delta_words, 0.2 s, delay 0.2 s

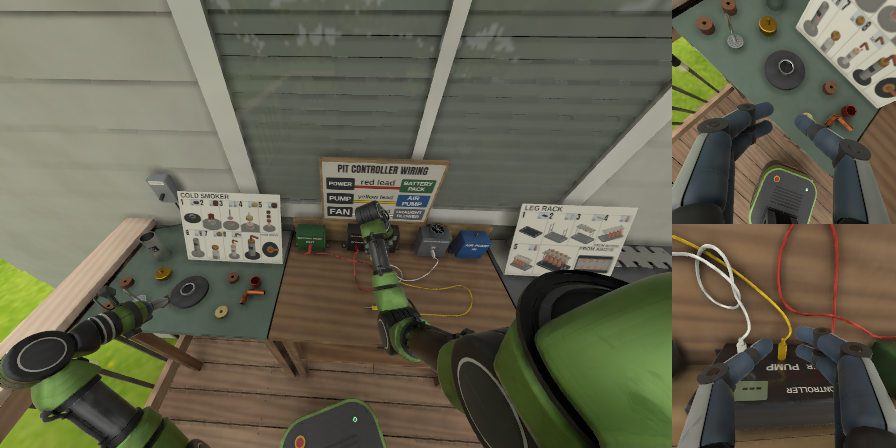R 160 726 554, -8 99 9, -99 -7 -11, 24, tips 0 -21 145, 12 20 146, -12 20 147. L -490 593 252, -25 82 52, 81 -12 57, 23, tips 0 20 145, 12 -20 147, -12 -20 147. Base. Head -17 46. Camera 824, 0 72 69, 100 0 0

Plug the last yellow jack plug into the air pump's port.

R left 3 up 9 near 48 tipaway 10 ccw 18 tipright 4 close 1t500500500i500500500m500500500 L right 0 open 1t500500500i500500500m500500500 B500500500
